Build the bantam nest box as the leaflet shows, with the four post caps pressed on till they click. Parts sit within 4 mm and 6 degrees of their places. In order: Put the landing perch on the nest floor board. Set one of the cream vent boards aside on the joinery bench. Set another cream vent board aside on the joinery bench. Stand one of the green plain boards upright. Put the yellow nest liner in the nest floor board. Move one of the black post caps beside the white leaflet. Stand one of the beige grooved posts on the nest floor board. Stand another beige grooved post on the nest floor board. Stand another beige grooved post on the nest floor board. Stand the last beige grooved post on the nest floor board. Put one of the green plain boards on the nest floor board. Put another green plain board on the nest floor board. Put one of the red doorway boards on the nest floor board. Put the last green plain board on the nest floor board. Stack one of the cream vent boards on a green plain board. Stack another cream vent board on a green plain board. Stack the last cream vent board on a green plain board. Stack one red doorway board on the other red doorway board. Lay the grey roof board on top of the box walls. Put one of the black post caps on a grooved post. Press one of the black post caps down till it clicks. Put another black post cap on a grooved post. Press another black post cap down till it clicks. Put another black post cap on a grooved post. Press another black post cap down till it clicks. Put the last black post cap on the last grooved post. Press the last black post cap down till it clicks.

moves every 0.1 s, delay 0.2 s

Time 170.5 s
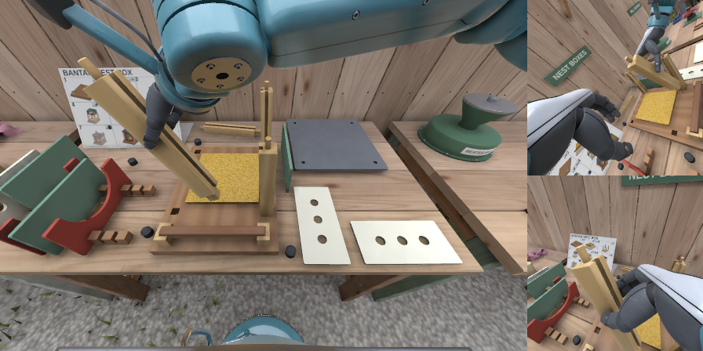C547 R458542311435575492497508600029t515524624i524569625m506567626e563499294 L404529300514597520445525420050t515486624i524421625m507420625e369532218 E500548

R472539513503500517500e487578521
R487544512502500514500e500588516
R498541510501501510500e506578507
R501534505500501506500e505555500
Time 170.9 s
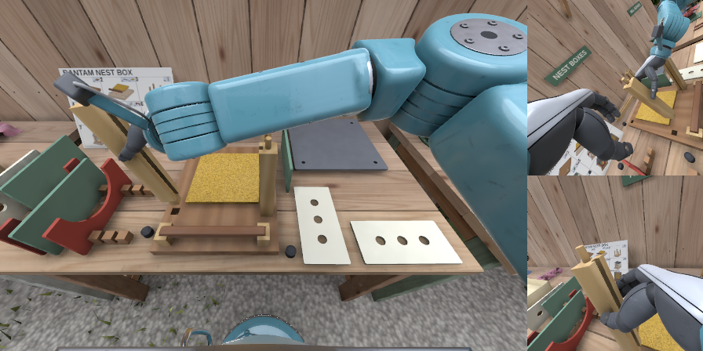C547 R440554315418558494495503600029t515524624i524569625m506567626e553522302 L404529300514597520445525420050t515486624i524421625m507420625e369532218 E500548

R500521502
R500510500
hold
hold
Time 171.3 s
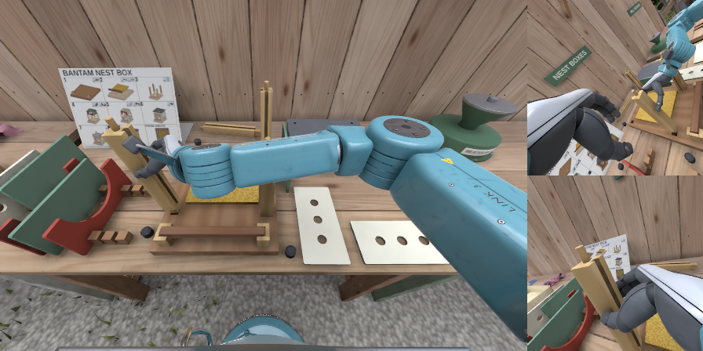C547 R439567318413549495495502600029t515524624i524569625m506567626e554545303 L404529300514597520445525420050t515486624i524421625m507420625e369532218 E500548

hold
R500502500501500502500
R500505499502500504500
hold
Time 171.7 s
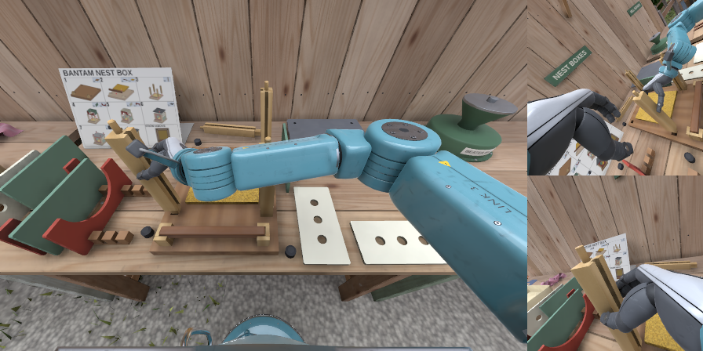C547 R439568318413549495496502600029t515524624i524569625m506567626e554546303 L404529300514597520445525420050t515486624i524421625m507420625e369532218 E500548

R500501499500500502500
hold
R500500500
hold
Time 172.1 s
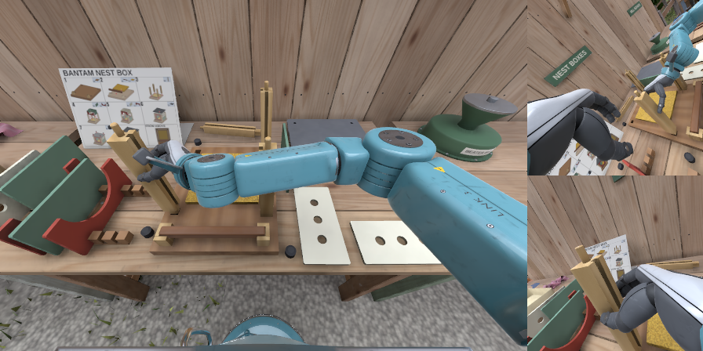C547 R439569318411546496496501600029t515524624i524569625m506567626e555549303 L404529300514597520445525420050t515486624i524421625m507420625e369532218 E500548

R500501500
R500502500
R500503500
R500504500t502527491i499485496
R500504500
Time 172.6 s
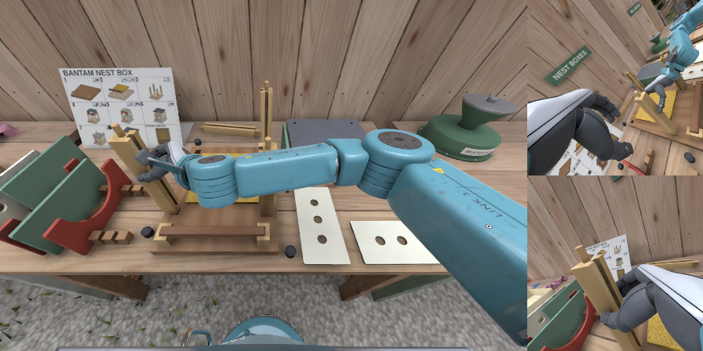C547 R439570318411545496496501600029t515524624i524569625m506567626e555550303 L404529300514597520445525420050t515486624i524421625m507420625e369532218 E500548

R500504500
R500503500
hold
Rt503526492i498486496
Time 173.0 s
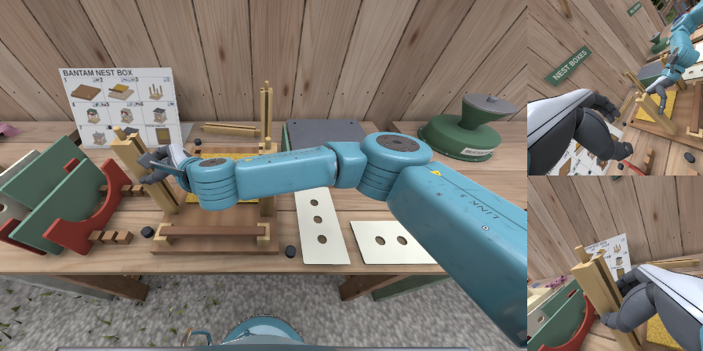C547 R439571318411545496496501600029t514524624i524569625m506567626e555551303 L404529300514597520445525420050t515486624i524421625m507420625e369532218 E500548

hold
hold
R500506500500501500500
R500512500500502500500
R500513500e499517496
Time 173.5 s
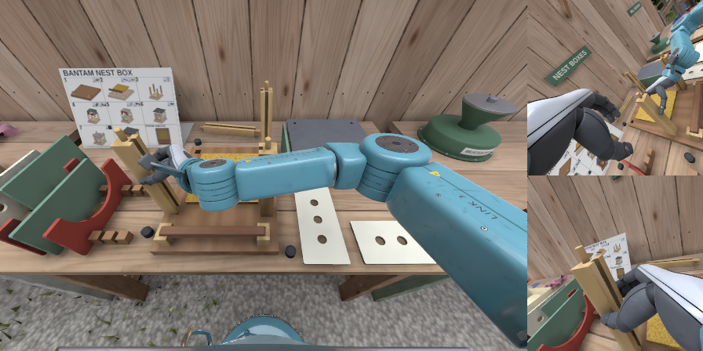C547 R439572318411545496496501600029t514524624i524569625m506567626e555552302 L404529300514597520445525420050t515486624i524421625m507420625e369532218 E500548

R500510500e500516496
Re500510498
R500502500
hold
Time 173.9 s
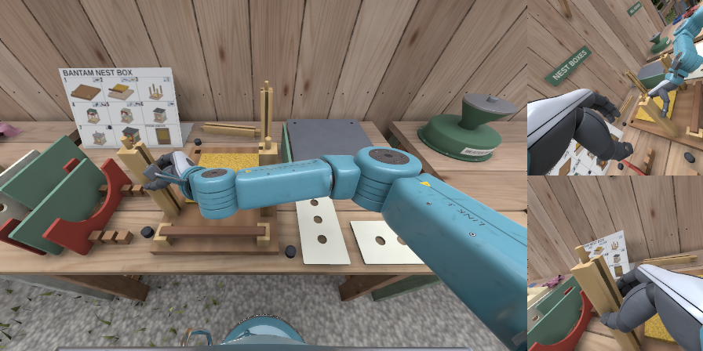C547 R439577318411545497497501600029t514524624i524569625m506567626e555557301 L404529300514597520445525420050t515486624i524421625m507420625e369532218 E500548

hold
Rt501513497i499493499m500494498
Rt499500500i500499500m500499500
Rt500499500i500501500m500501500
Rt500499500i500502500m500502500
Rt500499500i500502500m500502500
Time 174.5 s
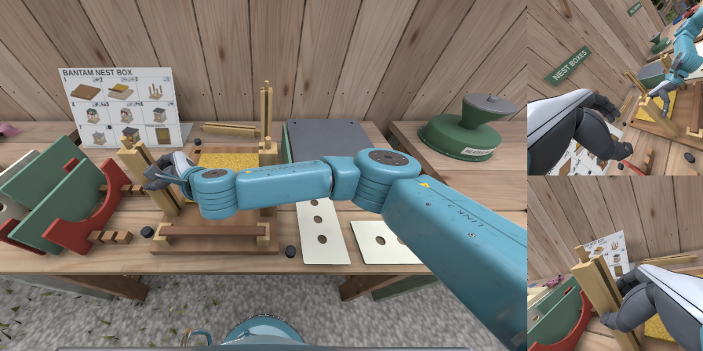C547 R439577318411545497497501600031t515523624i524570626m506567626e555558301 L404529300514597520445525420050t515486624i524421625m507420625e369532218 E500548

Rt500498500i500502500m500503500
Rt500492500i500508500m500509500
Rm500510499
Rt500495500m500507499
hold
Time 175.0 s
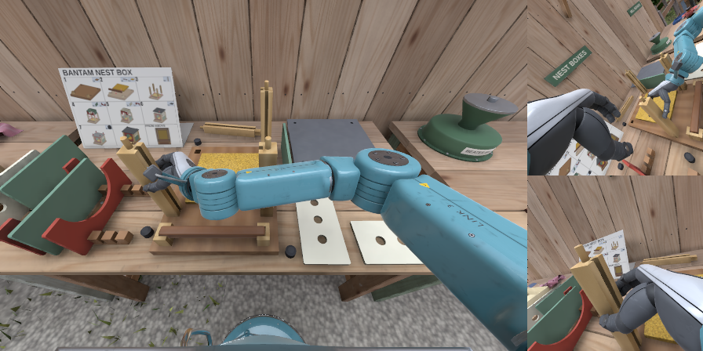C547 R439577318411545497497501600040t515519624i524574626m506573626e555558301 L404529300514597520445525420050t515486624i524421625m507420625e369532218 E500548

hold
hold
R506497500
R515492500500500499500
R525484500501500498500
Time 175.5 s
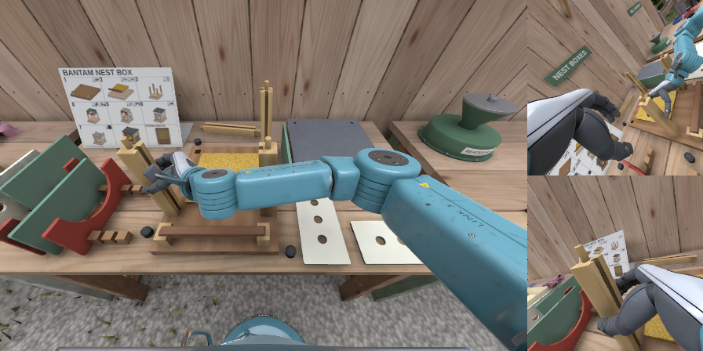C547 R439577318411545497497501600051t515514624i524579626m506580625e555558301 L404529300514597520445525420050t515486624i524421625m507420625e369532218 E500548

R532476500501499497500e530479506
R535469498502498496500e533469506
R536463497504498494500e535461505
R536460496504497493500e533457501
